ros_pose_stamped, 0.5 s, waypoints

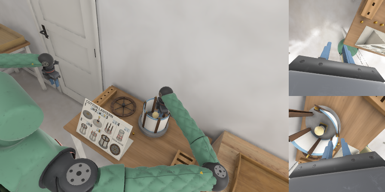R 726 -301 1053, 1 0 -100, -76 -65 0, 26. L 503 455 1081, 0 0 -100, 7 -100 0, 36. Base. Camera 2 -463 1981, 63 26 -73, 49 -86 11
right_pose: {position: {x: 0.7261, y: -0.3007, z: 1.0525}, orientation: {x: -0.910, y: 0.416, z: -0.004, w: 0.001}}
right_gripper: {position: 0.0262}
left_pose: {position: {x: 0.5034, y: 0.4555, z: 1.0811}, orientation: {x: 0.999, y: 0.034, z: -0.001, w: 0.001}}
left_gripper: {position: 0.0360}
base: {forward: 0.0000, left: 0.0000, turn_left: 0.000}

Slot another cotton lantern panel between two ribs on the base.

right_pose: {position: {x: 0.5935, y: -0.4458, z: 1.0490}, orientation: {x: -0.822, y: 0.569, z: 0.000, w: 0.000}}
left_pose: {position: {x: 0.5031, y: 0.4546, z: 1.0819}, orientation: {x: 0.999, y: 0.034, z: -0.001, w: 0.000}}
base: {forward: 0.0000, left: -0.0001, turn_left: 0.000}
